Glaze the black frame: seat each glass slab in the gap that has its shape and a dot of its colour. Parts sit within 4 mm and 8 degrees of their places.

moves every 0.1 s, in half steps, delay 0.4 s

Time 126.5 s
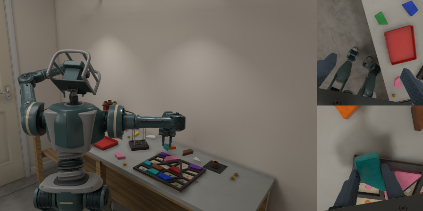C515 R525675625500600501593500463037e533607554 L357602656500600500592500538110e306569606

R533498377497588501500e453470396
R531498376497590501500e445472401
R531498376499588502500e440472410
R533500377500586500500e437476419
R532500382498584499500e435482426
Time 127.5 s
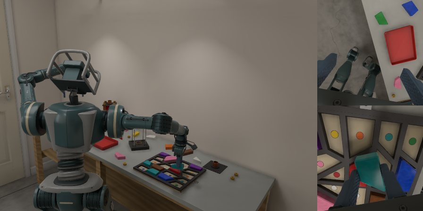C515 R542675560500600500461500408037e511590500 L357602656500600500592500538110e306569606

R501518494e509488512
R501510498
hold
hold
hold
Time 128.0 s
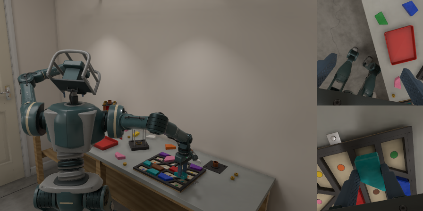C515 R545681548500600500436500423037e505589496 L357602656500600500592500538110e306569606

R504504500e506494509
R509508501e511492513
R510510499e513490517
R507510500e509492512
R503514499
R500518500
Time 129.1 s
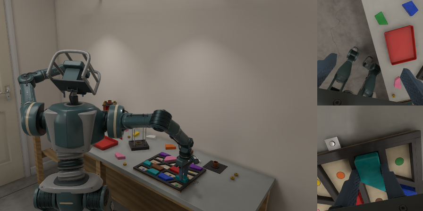C515 R546687548500600500437500423037e509587500 L357602656500600500592500538110e306569606

hold
R500500500500498500515
R500498500
R500498500500500500500
R500496500
R498492499
R500484500
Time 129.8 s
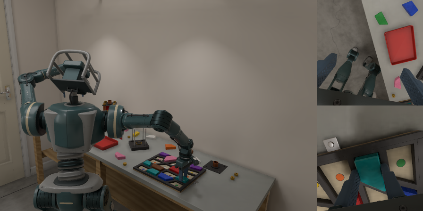C515 R547688548500600500437500422039e510587501 L357602656500600500592500538110e306569606

R501472505500498500500
R504462516500494500500
R506464544500484500500
R512472573500472500500e531508530
R518486605500458500500e552524553
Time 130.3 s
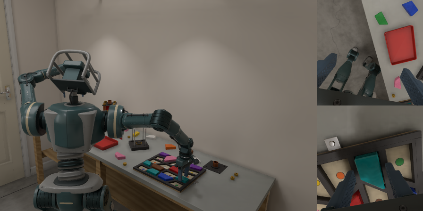C515 R546687548500600500437500422052e509586501 L357602656500600500592500538110e306569606

R523496628500450500500e567534578
R524502641500446500500e570540596
R525502644500444500500e561540603
R525500644501444498500e553546609
R525500644501444498500e542550612
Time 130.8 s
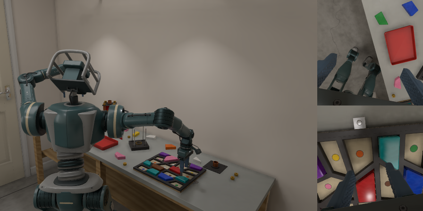C515 R549678563500600500453500412052e515586507 L357602656500600500592500538110e306569606

R526500647501444498500e532554620
R524502646501446498500
R523502638501448498500
R522504626501452498500
R519508600501462498500
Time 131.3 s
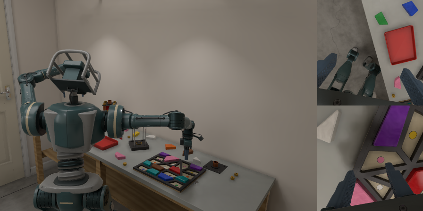C515 R555678600500600500501500400052e530598534 L357602656500600500592500538110e306569606

R514514574501472498500
R509514543501484498500
R506512520501492498500e493502524
hold
R502502501
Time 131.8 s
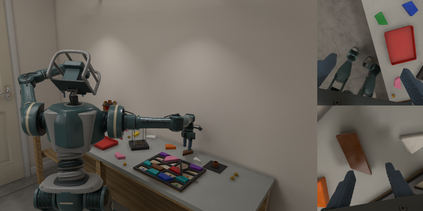C515 R560680633499600499544500410052e531612566 L357602656500600500592500538110e306569606

hold
hold
R501508498
R501516498
R500528500500502500500
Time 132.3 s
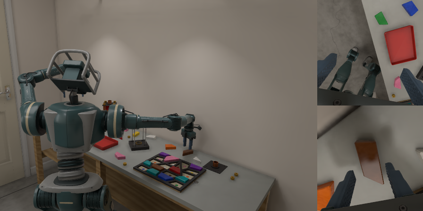C515 R561682639500600500551500414052e530614573 L357602656500600500592500538110e306569606

R500534500
R498532499
R501522498
R500512500
hold
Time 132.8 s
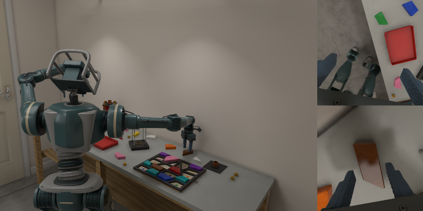C515 R561687639500600500550500414052e529615573 L357602656500600500592500538110e306569606

hold
hold
R500498500500500500460
R500500500500500500460
R500500500500500500460
R500500500500500500460
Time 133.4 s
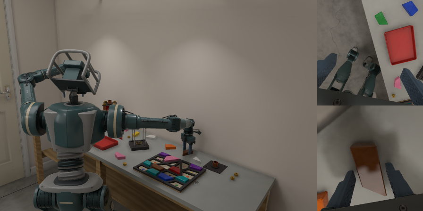C515 R561691639500600500550500413052e529616574 L357602656500600500592500538110e306569606

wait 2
R500494500
R500484500
R496468491500492500500
R490454475500482500500
R480446448502466501500
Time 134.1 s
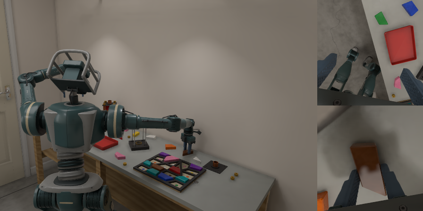C515 R561691639500600500550500413037e529616574 L357602656500600500592500538110e306569606

R469446420501446503500
R457458397499428502500
R450474383499418502500e501452379
R448488374500412504500
R449496373500412504500
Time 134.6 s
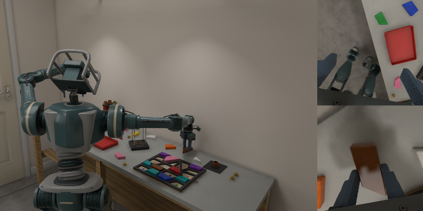C515 R559682634500600500561500421037e531611566 L357602656500600500592500538110e306569606

R447500372501410503500
R446500373501410503500e456460387
R448498374501412503500e445462390
R448498377501412503500e437464396
R452504387500418500500e434468408
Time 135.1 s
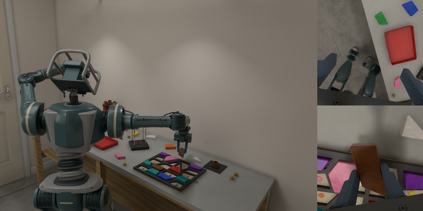C515 R548675605500600500598500481037e530598535 L357602656500600500592500538110e306569606

R458512404502430501500e440478429
R468522426501448503500e456490452
R481532451499464502500e478498475
R491534473500480500500e494504491
R495528490500492500500e503506502
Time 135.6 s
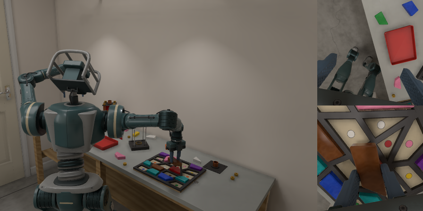C515 R535675576500600500586500551037e516588507 L357602656500600500592500538110e306569606

R499516497
R500506500
hold
hold
R502502501
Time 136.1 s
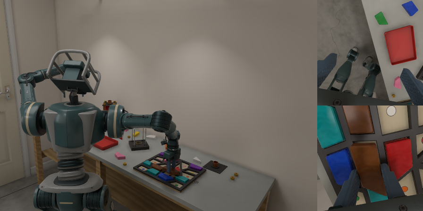C515 R529683561500600500563500578037e510588501 L357602656500600500592500538110e306569606

R504508500
R504514500
R500516500
R498516499
R500512500
R500506500
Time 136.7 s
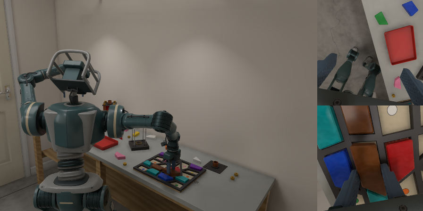C515 R530685561500600500563500578037e511588501 L357602656500600500592500538110e306569606

hold
hold
R500504500499500502510
R500504500499500502504
hold
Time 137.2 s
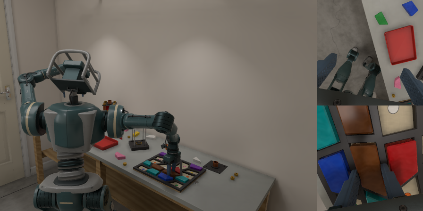C515 R530688561501600500563500578037e512589503 L357602656500600500592500538110e306569606

R500500500502500501500
R500494500
R500486500
R498474503500498500500
R496464507500494500500e487492487
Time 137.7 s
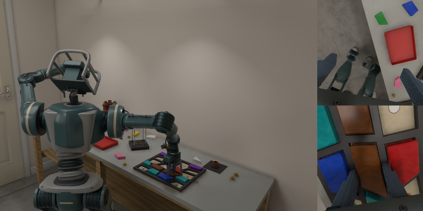C515 R530689561500600499563500578041e513590503 L357602656500600500592500538110e306569606

R489460519500482500500
R475466537500466500500
R460478558500448500500
R446490573500430500500
R437496581502420501500e549520562
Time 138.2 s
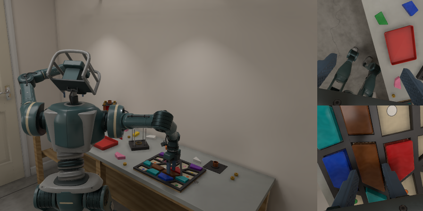C515 R530685562500600500562500579041e511588502 L357602656500600500592500538110e306569606

R428500583502414501500e552530572
R423500580502414501500e551534578
R418500577500414500500
R414500572500414500500
R410500567500414500500
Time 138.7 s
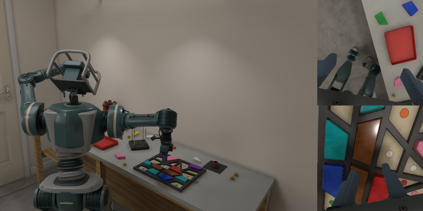C515 R518679577500600500515500599041e518589511 L357602656500600500592500538110e306569606

R409500562502414501500
R405500557502414501500
R402500550502414501500
R399500546500414500500
R398500541500414500500
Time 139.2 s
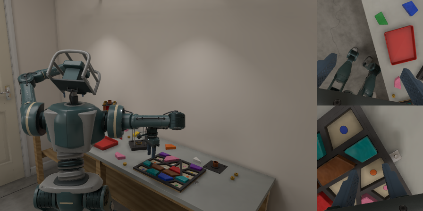C515 R497679597501600500441501580041e530598535 L357602656500600500592500538110e306569606

R394500536499414502500e464550633
R395502530499416502500
R401502524502422501500
R415506516502434501500
R433512511500448500500
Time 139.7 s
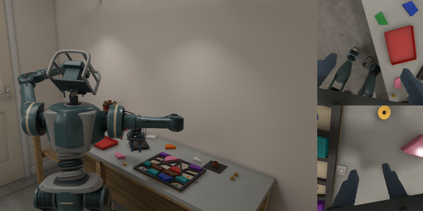C515 R473679609501600500403501523041e531613568 L357602656500600500592500538110e306569606

R456516506500466500500
R477514503500482500500
R493510500
hold
R500502500
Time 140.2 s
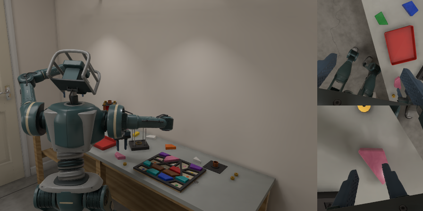C515 R446680616500600500412500452041e518623595 L357602656500600500592500538110e306569606

hold
hold
R499504502500500500513
R499510502
R497518501
R497524501
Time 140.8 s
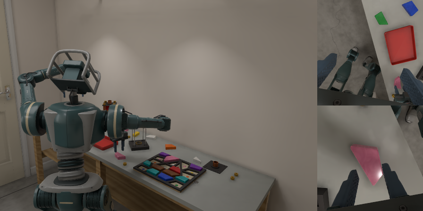C515 R443682616500600500416500445041e516625597 L357602656500600500592500538110e306569606

R497528501
R499526502
R500520500
R500514500
hold
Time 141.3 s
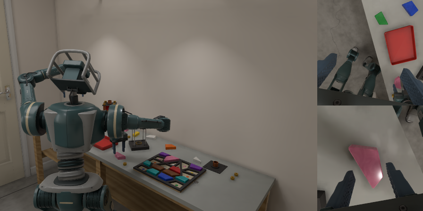C515 R443686617501600500416500445054e515626598 L357602656500600500592500538110e306569606

R500502500
R500500500
hold
R500500500500500500460
R500500500500500500460
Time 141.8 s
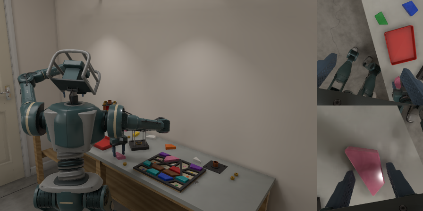C515 R443690617500600500416500445054e515628597 L357602656500600500592500538110e306569606

R500500500500500500460
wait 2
R500500500500500500460
R500500500500500500460
R500500500500500500490
R500498500500500500490
R503490499500504500490
R511476497500512500500
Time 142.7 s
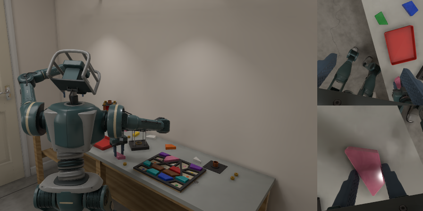C515 R443691617500600500416500445040e515628597 L357602656500600500592500538110e306569606

R527460493500528500500
R544448489500546500500
R563444485500566500500
R577450481500582500500
R583466478500590500500
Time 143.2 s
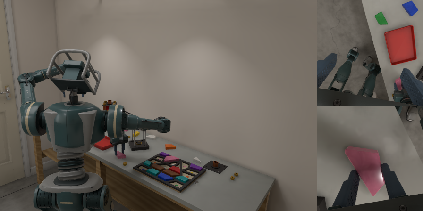C515 R444688617500600500414500448039e516627596 L357602656500600500592500538110e306569606

R586482478498592499500
R586494478498592499500
R585498479500592500500
R585500479501592498500
R588500479499592497500
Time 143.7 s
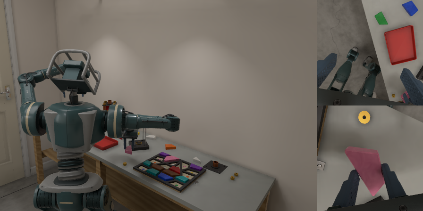C515 R463676612500600500401500516039e528617578 L357602656500600500592500538110e306569606

R586500478498592499500e499466413
R586500478498592499500
R585498479501592498500
R588500479498592499500
R588500479498592499500
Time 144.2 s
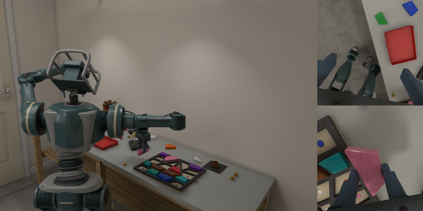C515 R486676606500600500446500584039e533605552 L357602656500600500592500538110e306569606

R588500479498592499500e486484447
R585500479501592498500e485488456
R585498479501592498500e486492466
R588498479498592499500e489490472
R588500479498592499500e491492480
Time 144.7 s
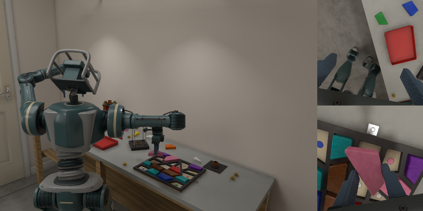C515 R509675600500600499526501597039e530597533 L357602656500600500592500538110e305568606

R588500479499592497500e493496484
R586500478499590497500e496500488
R582508480498586499500
R574518482500578500500
R558528486499562497500
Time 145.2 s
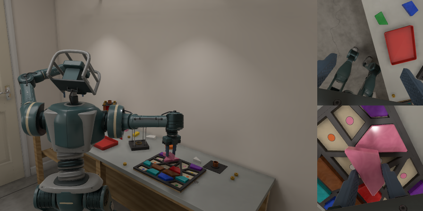C515 R532675594500600500589500545039e527595524 L357602656500600500592500538110e306569606

R542534488499546497500
R525530494500526500500
R513522498500512500500
R503512499
hold
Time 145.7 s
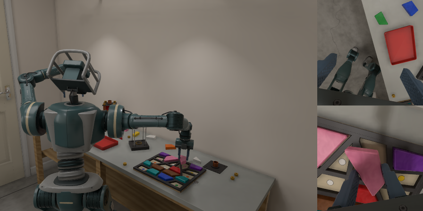C515 R550679590500600500598500482039e527595524 L357602656500600500592500538110e306569606

hold
hold
R499500502
R499504502
R499510502
R500516500
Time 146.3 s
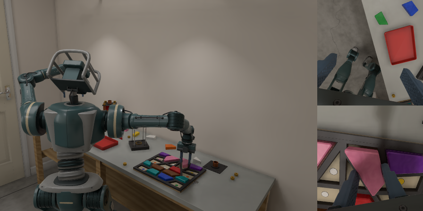C515 R553684589500600500595500469039e528596527 L357602656500600500592500538110e306569606

R500516500
R500512500
R500506500
R500502500
hold
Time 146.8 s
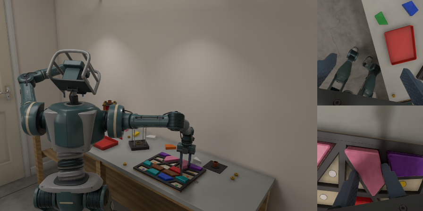C515 R553687589500600500595500469039e528596528 L357602656500600500592500538110e306569606

hold
R500502500500500500510
R500502500500500500504
hold
hold
R500494500
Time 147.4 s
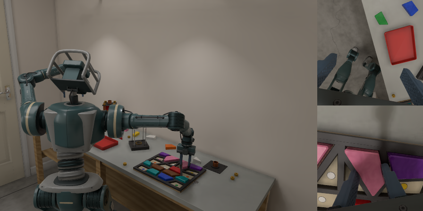C515 R553688589500600500595500470040e528596528 L357602656500600500592500538110e306569606

R500486500e498506492
R501474503500498500500
R505464508500496500500
R518462520500484500500
R534468540500468500500
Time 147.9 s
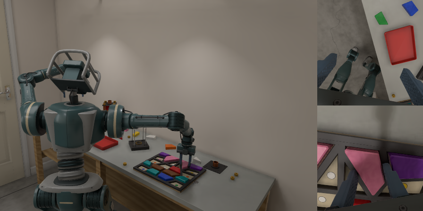C515 R553687589500600500595500470043e528596528 L357602656500600500592500538110e306569606

R550480563500452500500
R566494580500438500500
R568506581500436500500
R560514571500444500500
R543516552501460498500
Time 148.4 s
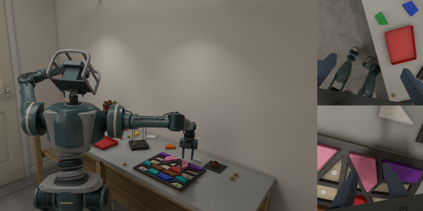C515 R558679595500600500599500485043e529598529 L357602656500600500592500538110e306569606

R526514530501476498500
R512510512501490498500
hold
hold
R500500500
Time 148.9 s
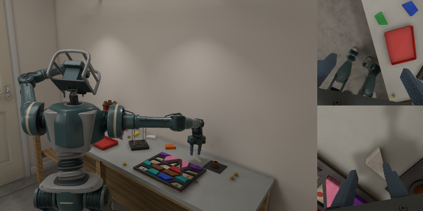C515 R572681612499600500595501531043e533606551 L357602656500600500592500538110e306569606

hold
R501504498500498500504
R502512497
R503522495
R504532498
R503532499
R500526500
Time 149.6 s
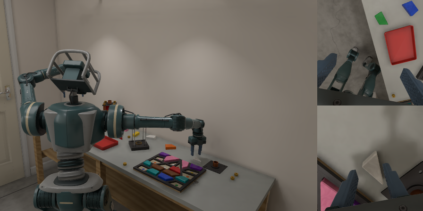C515 R573682613500600500594500534047e533607553 L357602656500600500592500538110e306569606

R500516500
hold
R500502500
hold
hold
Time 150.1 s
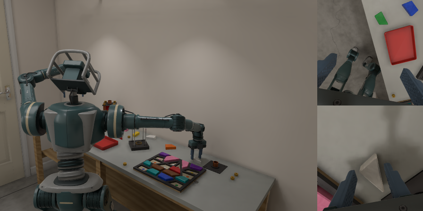C515 R573689613500600500594500534047e533608555 L357602656500600500592500538110e306569606

R501500498500500500460
R501500498500500500460
R500500500500500500460
R500500500500500500464
hold
hold
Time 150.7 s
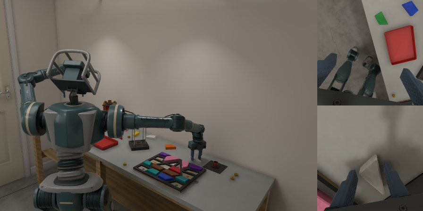C515 R573690612500600500594500534040e533608555 L357602656500600500592500538110e306569606

R500494500
R498484499
R492468498500494500500
R484454492500482500500
R467446485500462500500
R447448475500440500500e496478437
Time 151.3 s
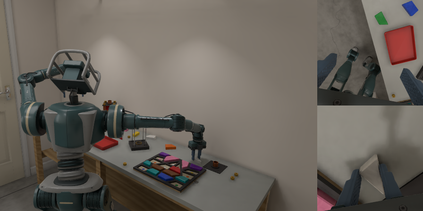C515 R573690612500600500594500534032e533608555 L357602656500600500592500538110e306569606

R429460466499424502500e492478429
R420476458501412503500e489478430
R416488458501406503500e486478435
R416496458501404503500e484482441
R417506459499408502500e485486448
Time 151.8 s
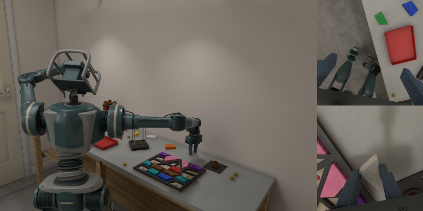C515 R565678608501600500578499563032e532604545 L357602656500600500592500538110e306569606

R422514462501414503500e486486458
R434524467501426503500e489488472
R448532473499442502500e494494487
R466534482499462502500e498500492
R482528491500480500500
